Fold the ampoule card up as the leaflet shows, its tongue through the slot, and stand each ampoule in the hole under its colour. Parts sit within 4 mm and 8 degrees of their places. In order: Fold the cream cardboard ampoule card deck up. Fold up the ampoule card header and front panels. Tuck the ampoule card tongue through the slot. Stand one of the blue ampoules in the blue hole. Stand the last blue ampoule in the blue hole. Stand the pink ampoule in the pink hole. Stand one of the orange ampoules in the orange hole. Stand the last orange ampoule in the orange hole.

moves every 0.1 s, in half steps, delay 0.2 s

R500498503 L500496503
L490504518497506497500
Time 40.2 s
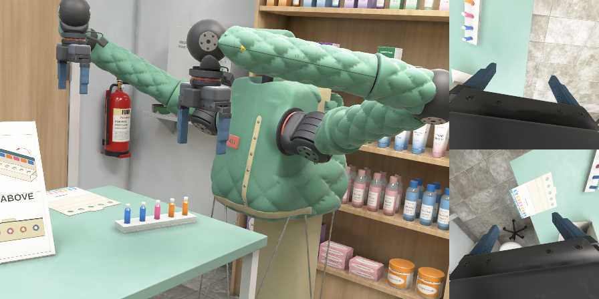C511 R394539631500600500570500429110e370504753 L492552524500600500570500429110e616515539

L475516545493516493492
L456530572487528487500e434474493
L444538593484538482493e411464493
L436542606482546479500e391462493
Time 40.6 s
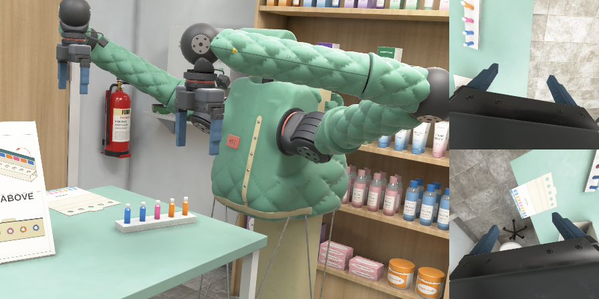C511 R394539631500600500570500429110e370504753 L488555530503600497565495424102e613515539

L435542608480550477491e378458497
L436542603479552476500e370458503
L435540605477556475491e359458511
L434540603477558475500e352462518
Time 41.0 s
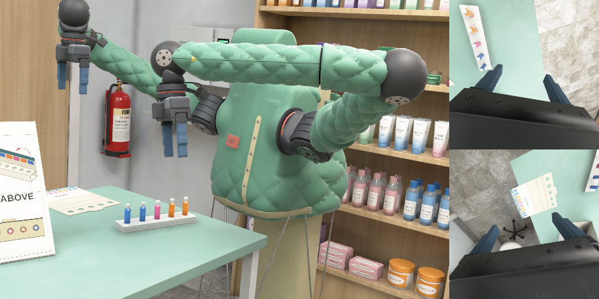C511 R394539631500600500570500429110e370504753 L475564550515597480535476410086e595506538

L434538600477558472491e347466525
L436536598477558472500e346470533
L438536596476560473490e349476541
L439534589477558475500e357482547
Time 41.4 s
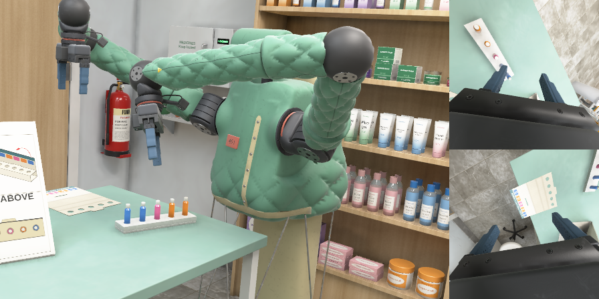C511 R394539631500600500570500429110e370504753 L463571568520590460497460408068e566497542

L441534588477558475491e359488554
R508510497500510500500 L441532585477558475500e366490558
R518530493499528501500 L441530585477558475491e371494564
R527550487499546501500 L441530582477558475500e381498568
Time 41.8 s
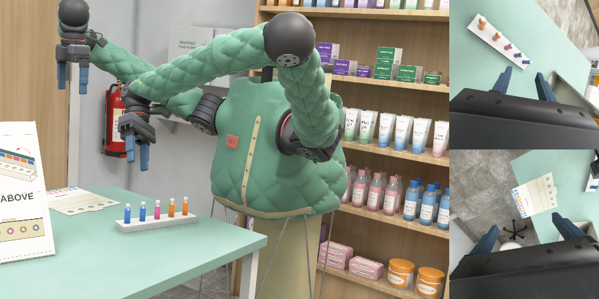C511 R394540631500600500570500429110e370504753 L448580589514575436447451431049e537491552

R533562484499562501500 L442532581476560473491e388500569
R534566483499570501500 L443532579476560473500e395502574
R533562484499570501500 L446530576477558475491e407502574
R531558486499570501500 L448530575477558475500e417502572
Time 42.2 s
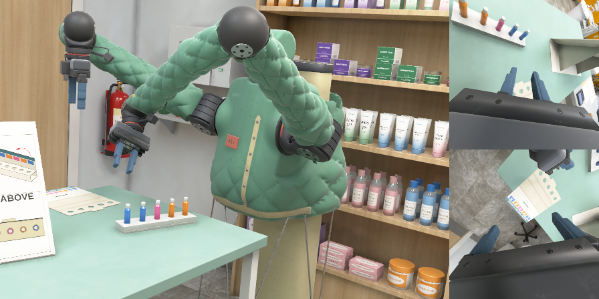C511 R398551628499600500540500408110e370504751 L435587606497562421416456469031e512489567

R530554487499570501500 L448530572477560475494e424504571
R527552487497572500500 L451532569477560472500e432504568
R527550487497570500500 L455534565477558472497e443504562
R527548487499570501500 L460536557477558475500e453504555
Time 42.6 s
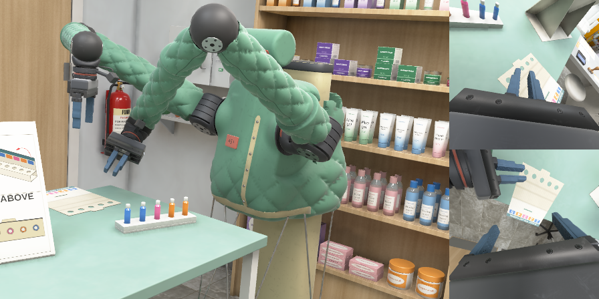C511 R404564626498600499491499400110e371502747 L424594622474551418405473513016e495488583

R527546487499570501500 L469538545477560475500e466502545
R524546487499572501500 L479536533483548480500
R523546489499570501500e504496467 L490536518492526489500
R523544489499570501500e506492466 L497526508497510497500
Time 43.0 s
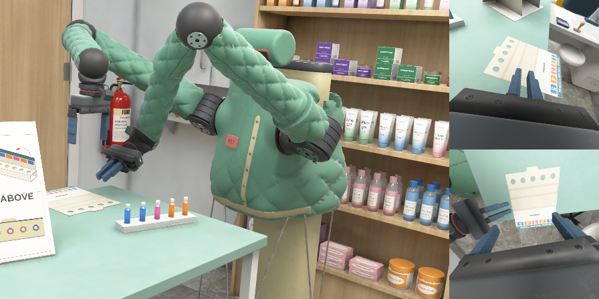C511 R409574623497600500443498418110e372499742 L415602633450545426416497554013e486487596

R524544490499570501500e507492465
R523542492499570501500e506494466 L503500500500500500500
R523542492499570501500e507494465
R520542492497572500500e508494463
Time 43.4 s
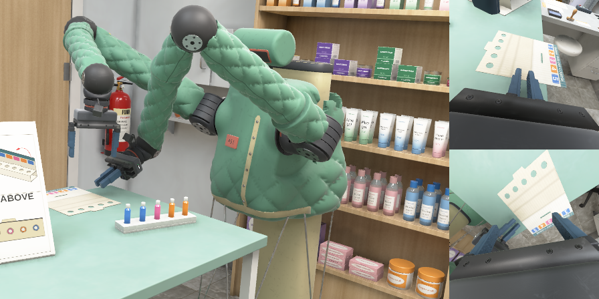C511 R413584621497600501410497456110e374496736 L414607634446545429420500560013e482489598

R520542492499570501500
R518542493499570501500
R518544493499570501500
R516544493499570501500e510496459 L503496500
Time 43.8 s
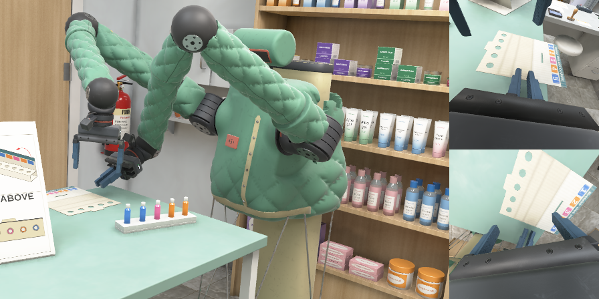C511 R417594619496600502400496505110e377493729 L414607634446545429420501560013e482489599

R514544494499570501500e506504460
R510542496499554501500e484534473
R507540499499532501500e475552480
R503530500500514500500e482538487
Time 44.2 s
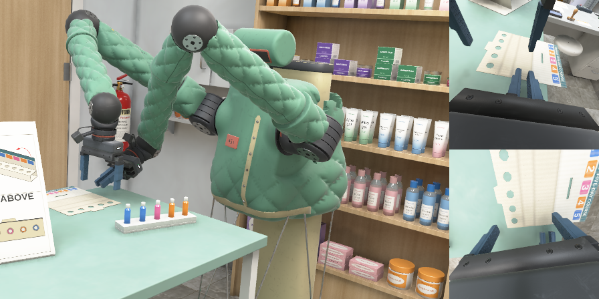C511 R419603618497600502415496552110e379492722 L414607634446545429420500560013e482489599

Re493518490
R503498500
hold
hold
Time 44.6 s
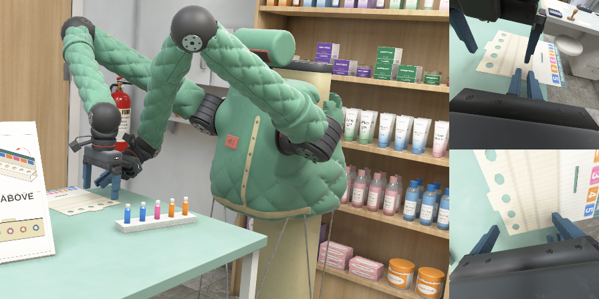C511 R420609618497600503421496561110e376497719 L414607634447545429420501560013e482489599

hold
hold
R503494500 L503496500
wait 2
L503496500
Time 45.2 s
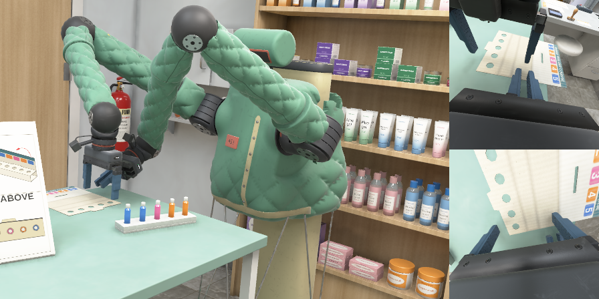C511 R420609618497600503420496560110e376497720 L414607634447545429420501560013e482489599

R503498500
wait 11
R503510500 L499512490
R503524500 L494524483
R501530501 L496530484
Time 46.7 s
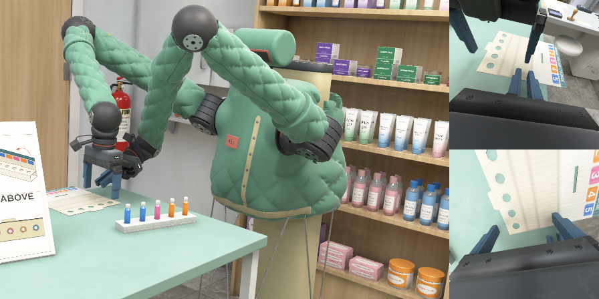C511 R420608618497600503420496560110e377497720 L414607634447545429420500560013e482488598

R500524503 L499522493
R500514503 L501516499
R501508501 L501512501
L503518500
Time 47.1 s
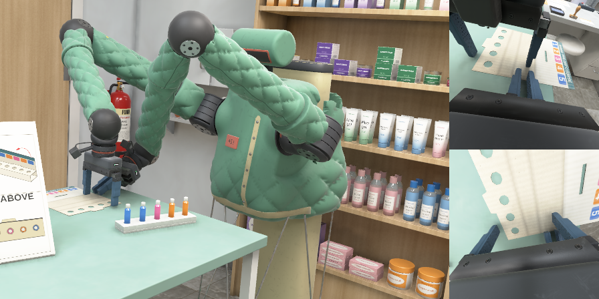C511 R419614618497600503420496560110e375500718 L413612632447545429420501560013e480492597

L501522499
hold
hold
hold
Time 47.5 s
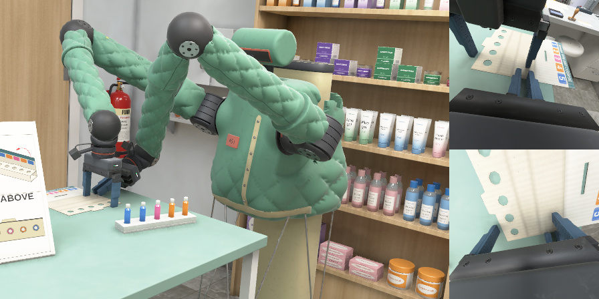C511 R419615618497600502420497560110e375501718 L413612632446543428420500560013e479493598

R496502504
R490500507
R490498507 L503522497
R492494506
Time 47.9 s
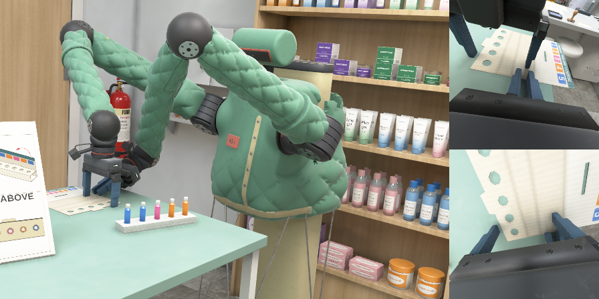C511 R419615618498600501420498560110e374501719 L413612632445542427420500560013e478494599

R497488503
R499482501
R504486499
R508494494
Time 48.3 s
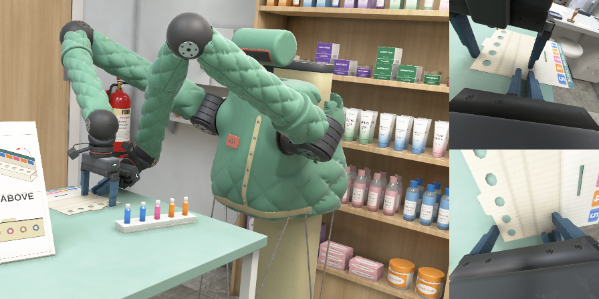C511 R418614619498600502420497560110e374501720 L413612632445542427420500560013e478494599

R508504494
R503510497
R497508503e499504496
R494498506
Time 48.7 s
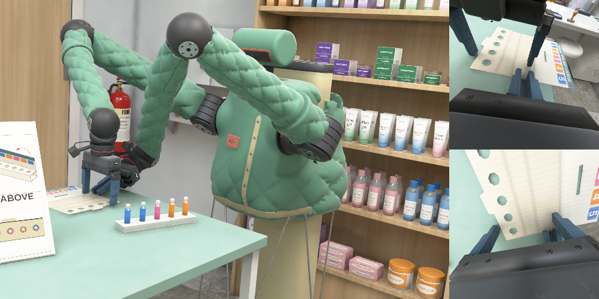C511 R419613618497600502420496560110e375501719 L413612632445542427420500560013e478494599

R496488507
R494476506
R490464510
R484456513
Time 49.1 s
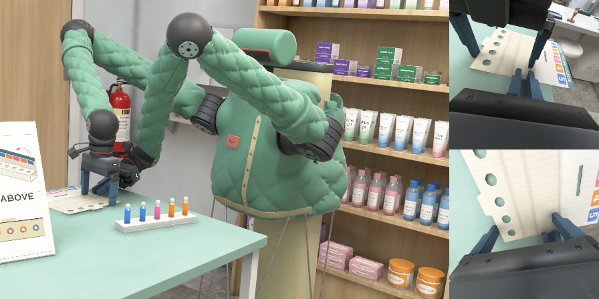C511 R418614619497600502420496560110e375500720 L413612632445542427420500560013e478493599

R479452518
R473454524
R465460530
R459466533
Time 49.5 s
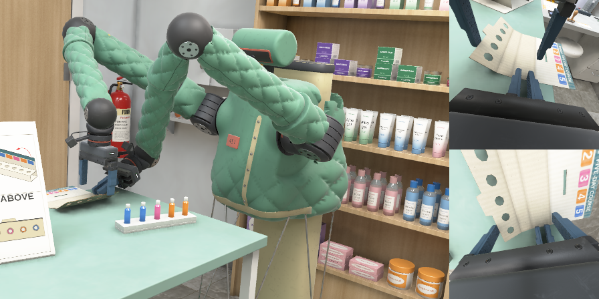C511 R415606621498600502420497560110e375498726 L413612632445542427420500560013e478494599

R455478534e483522554
R455490534e473544552
R455502534e475546551
R456506533e483530545
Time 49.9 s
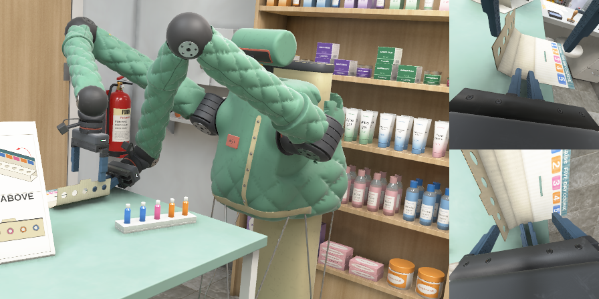C511 R407599627497600502420496560110e373498738 L413612632445542427420500560013e478494599

R462510530
R470514524
R479520518e487530518
R486520511e484536516
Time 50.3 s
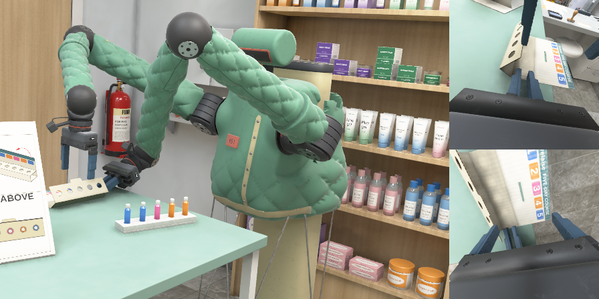C511 R398600634497600502420496560110e369505748 L413612632445542427420500560013e478493599

R496508504e486534508
R500492500e490526504
R506464497499500499500
R507446496496500496500
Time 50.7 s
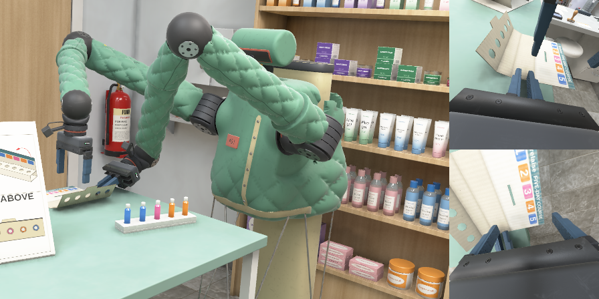C511 R394604637497600502420496560110e367511751 L413612632445542427420500560013e479493599

R504462499496500496500
R499498504496500496500
R494536506497500494500
R493558504497500494500
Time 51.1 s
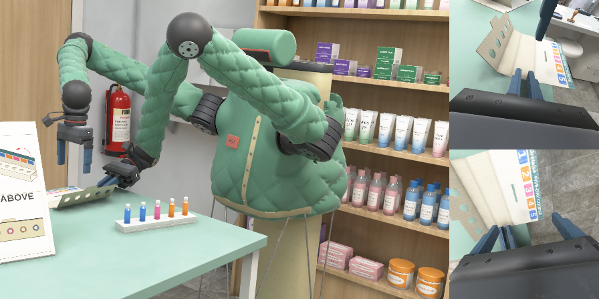C511 R395597636499600500420499560110e367511755 L413612632445542427420500560013e479493599

R497566503496500496500e486536497
R501562501497500497500e489530492
R504546499e490524490
R506532497e493520490
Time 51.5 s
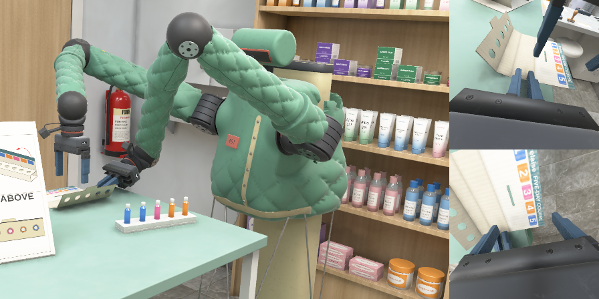C511 R393607637503600498420503560110e365517756 L413612632445542427420500560013e479493599

R503514497e496512493
R503510500e497508494
hold
hold
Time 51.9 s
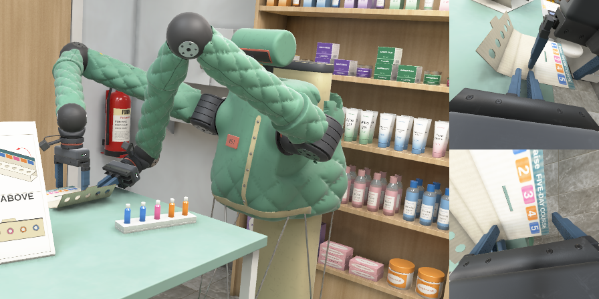C511 R394615637503600497420504560110e364520754 L413612632445542427420500560013e479493599

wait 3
R501500499
R501500499500500500500
hold
hold
R501480499
R503460494
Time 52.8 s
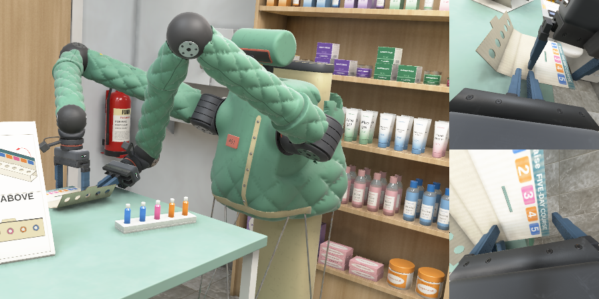C511 R394615637504600497420505560110e364520754 L413612632445542427420500560013e479493599

R511440489
R523430483501500501500e510468484
R544436470504500504500e513458456
R561444456504500507500e516454431
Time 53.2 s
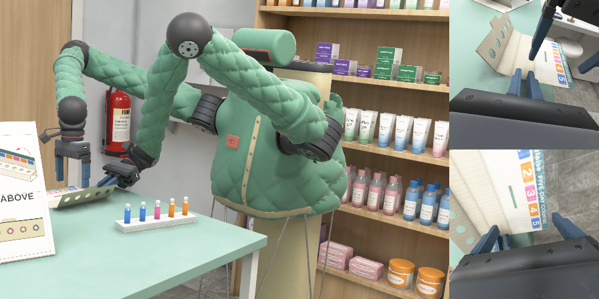C511 R395607636503600497420504560110e364518755 L413612632445542427420500560013e479493599

R574452446504502507500e520454415
R572460448504502507500e523456415
R559480458506500506500
R545500469504500504500
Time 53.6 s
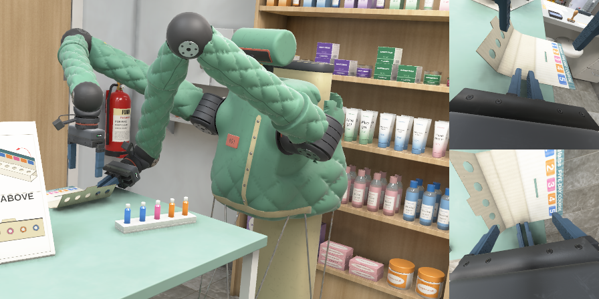C511 R407596627499600500421499561110e368507743 L413612632445542427420500560013e479493598

R524520484
R510528493
R501528499
R501524501
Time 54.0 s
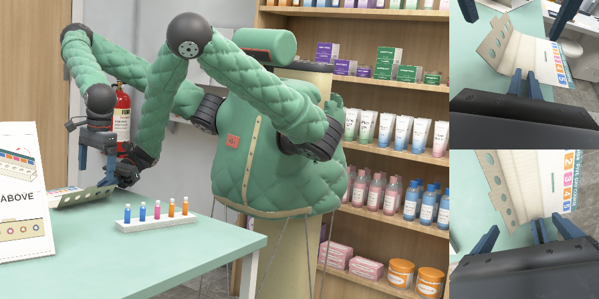C511 R415597621496600503421496561110e371503731 L413612632445542427420500560013e478493599

R501518501
R501510501
hold
hold
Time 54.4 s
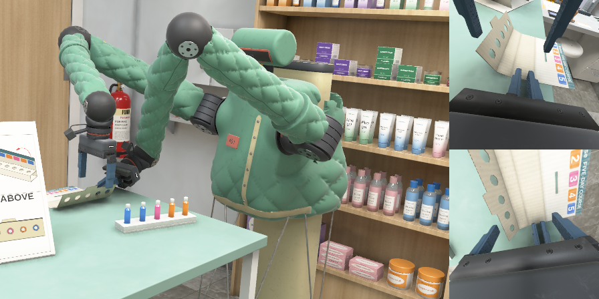C511 R415602621497600503421496561110e370506729 L413612632445542427420500560013e478493599

R501498499
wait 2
R497498503
R489496508
R473486521
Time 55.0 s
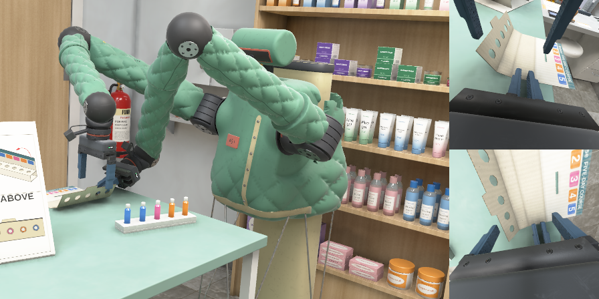C511 R415603621497600502421496561110e370506729 L413612632445542427420500560013e478493599

R460476531e493502552
R455480537e493504555
R455492537
R456500535
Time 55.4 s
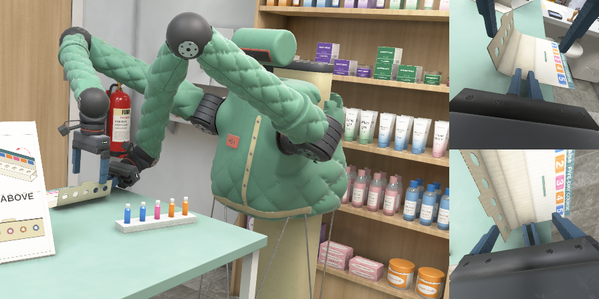C511 R408600626497600502421496561110e369506736 L413612632445542427420500560013e478493599

R458504534
R460510531
R469516525
R477520517
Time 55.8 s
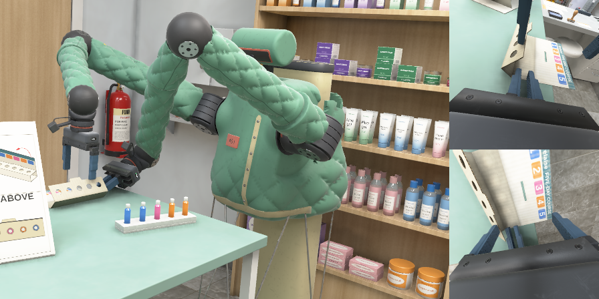C511 R399600633497600502421496561110e367509747 L413612632445542427420500560013e478493599

R486520511e496512507
R496508504
R503492500
R506464497499500499500
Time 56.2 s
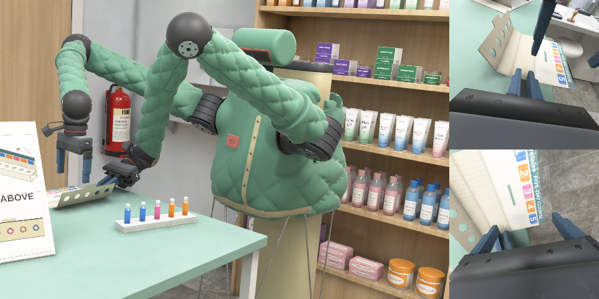C511 R394604637497600502421496561110e366512752 L413612632445542427420500560013e479493599

R507448496496500496500
R501462499496500496500
R497498503496500496500
R494536506497500494500e492524506
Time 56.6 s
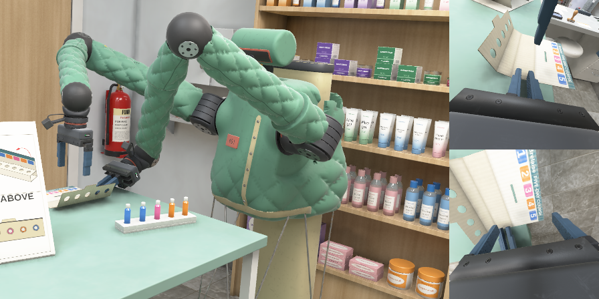C511 R395597636499600500421499561110e367511754 L413612632445542427420500560013e479493599

R494558506497500494500
R497566503496500496500
R501560501497500497500
R504544499499500499500
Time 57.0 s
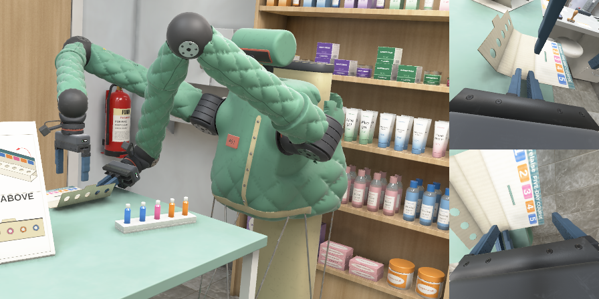C511 R393605637502600498421503561110e366514756 L413612632445542427420500560013e479493599

R506528497
R504516499
R504510499
hold
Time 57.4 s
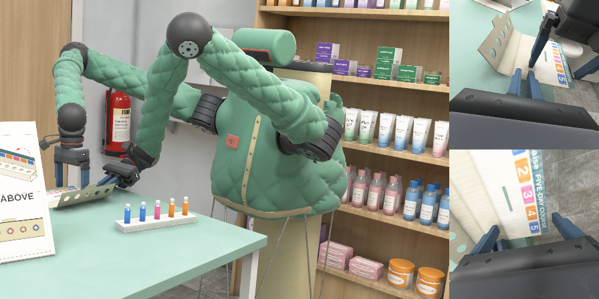C511 R394614637503600497421504561110e364520755 L413612632445542427420500560013e479493599

hold
hold
R500480497e501492499
R501460496e506484500
R511440492e508476497
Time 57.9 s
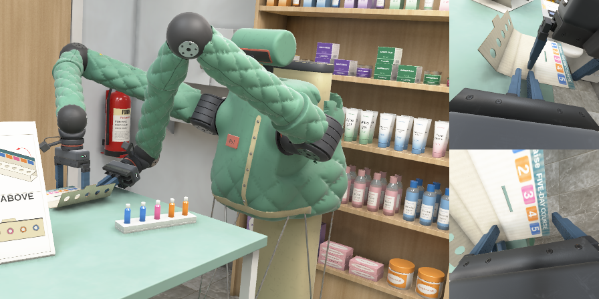C511 R394615637503600497421505561110e364521754 L413612632445542427420500560013e479493599

R523430483501500501500e508472489
R541432470503500503500e511462460
R557444458506500506500e516456434
R571452449507500507500e518456417
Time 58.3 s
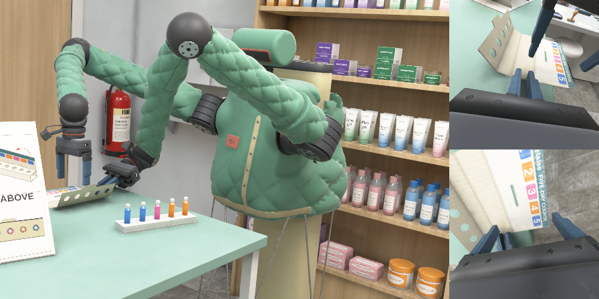C511 R396605635503600497421504561110e365515754 L413612632445542427420500560013e479493599

R571458449506500508500e521458417
R559476458e520470426
R541498470503500503500e511488443
R524520484
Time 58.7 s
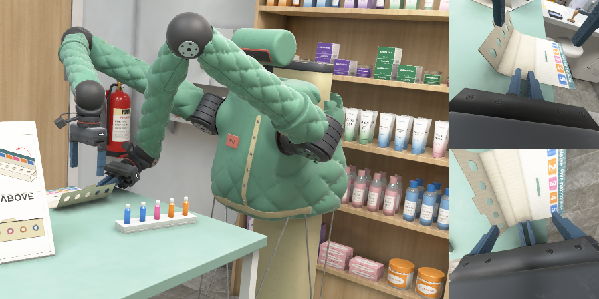C511 R409594626498600501421498561110e370505739 L413612632445542427420500560013e479493599

R511528494
R503530500
R500524500
R500516500
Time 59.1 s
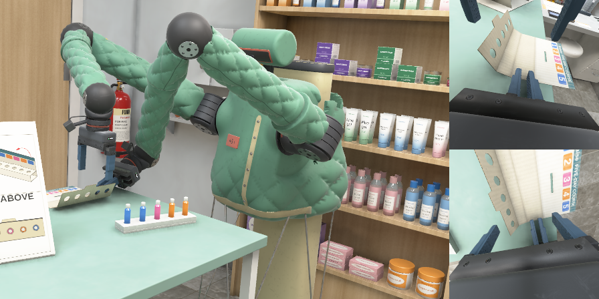C511 R414597622497600503421496561110e371503731 L413612632445542427420500560013e478493599

R501510501
R501504501
hold
hold
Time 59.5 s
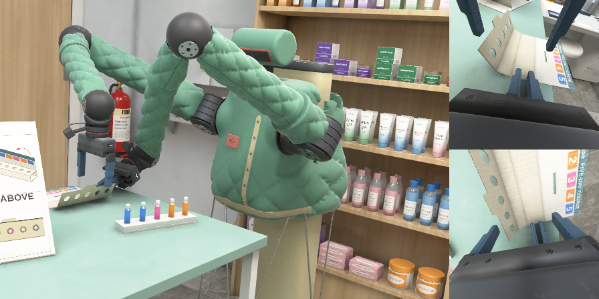C511 R414601622497600502421496561110e370505730 L413612632445542427420500560013e478493599

R497498503
R490496507
R477488520
R466480528
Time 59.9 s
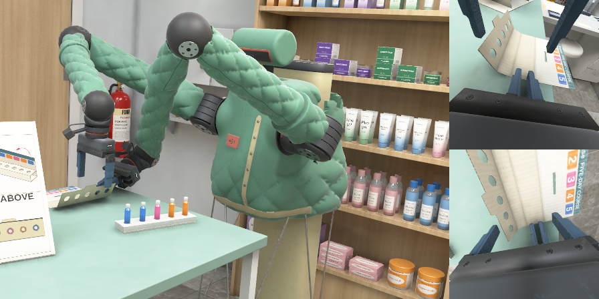C511 R413602622497600502421496561110e370506730 L413612632445542427420500560013e478493599

R458484534e493506550
R456494535
R456500535
R458504534
